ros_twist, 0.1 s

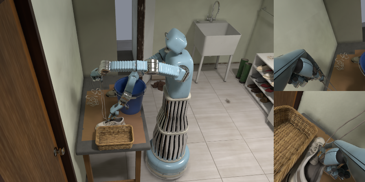R 531 140 105, -36 1 -93, 93 -5 -36, 0, tips 34 119 86, 32 167 127, 6 63 69, -9 58 63, -21 58 57. L 633 149 507, -24 -4 -97, -66 73 14, 0, tips 16 -85 124, 18 -93 128, 6 -70 80, -10 -65 57, -22 -62 51. Camera 526 1556 1477, -9 -79 -61, -99 10 1

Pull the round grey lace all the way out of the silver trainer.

right_twist: {linear: {x: -0.002, y: -0.004, z: -0.002}, angular: {x: 0.00, y: 0.00, z: 0.00}}
right_gripper: {position: 0.000}
right_thumb: {thumb_x: 0.000, thumb_y: 0.000, thumb_z: 0.000}
right_index: {index_x: 0.000, index_y: 0.000, index_z: 0.000}
right_middle: {middle_x: 0.000, middle_y: 0.000, middle_z: 0.000}
right_ring: {ring_x: 0.000, ring_y: 0.000, ring_z: 0.000}
right_little: {little_x: 0.000, little_y: 0.000, little_z: 0.000}
left_twist: {linear: {x: 0.000, y: 0.000, z: 0.000}, angular: {x: 0.00, y: 0.00, z: 0.00}}
left_gripper: {position: 0.000}
left_thumb: {thumb_x: 0.000, thumb_y: 0.000, thumb_z: 0.000}
left_index: {index_x: 0.000, index_y: 0.000, index_z: 0.000}
left_middle: {middle_x: 0.000, middle_y: 0.000, middle_z: 0.000}
left_ring: {ring_x: 0.000, ring_y: 0.000, ring_z: 0.000}
left_little: {little_x: 0.000, little_y: 0.000, little_z: 0.000}
